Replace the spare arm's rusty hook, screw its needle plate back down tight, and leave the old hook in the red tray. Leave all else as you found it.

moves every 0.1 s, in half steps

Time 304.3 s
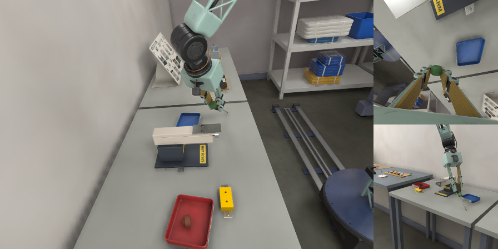C535 R518614436525588540416500554031e579455405

R484544476479500513500
R484546478479500513500
R488548481479500513500
R491550484477500514500
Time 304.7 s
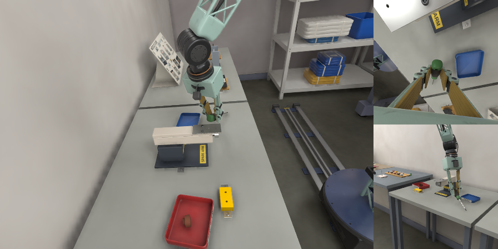C535 R514625431517595527415500553031e578456408

R492550488479502513500
R493546492481502512500
R496542495483500512500
R499534496486500509500
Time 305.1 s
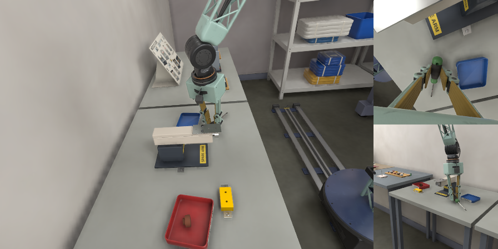C535 R513634429511598517416500554031e577458414

R499520498491500505500
R500508500
hold
hold
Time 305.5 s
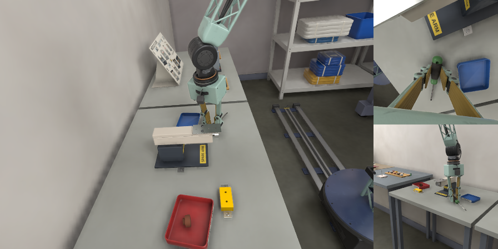C535 R513636429508599513416500554031e577458416

R500500500498500501523
hold
hold
hold
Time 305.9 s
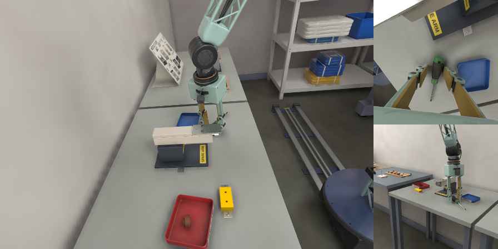C535 R513636429508599513416500554054e577458416

hold
hold
R499498498
R499492498
R500480500
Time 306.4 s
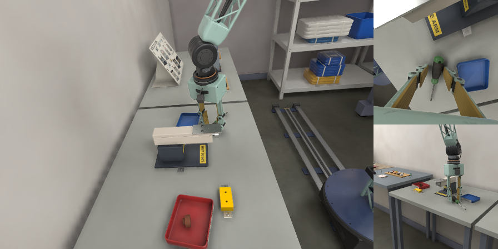C535 R513635429508599513416500554054e577458416

R500462500
R500446500
R499428496
R499414496
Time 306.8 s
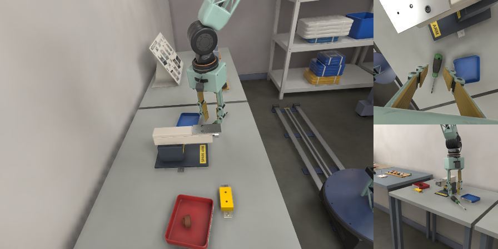C535 R513622428507599512416500554054e582450416

R496404495
R496406495
R496416493
R496432495
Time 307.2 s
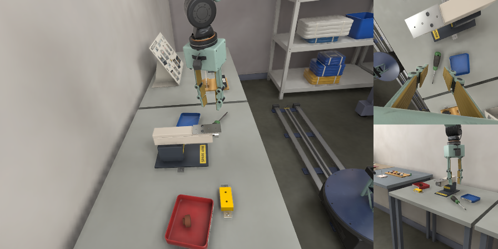C535 R512603427507599512416499554054e589437415

R497454497
R499472498
hold
R498498501
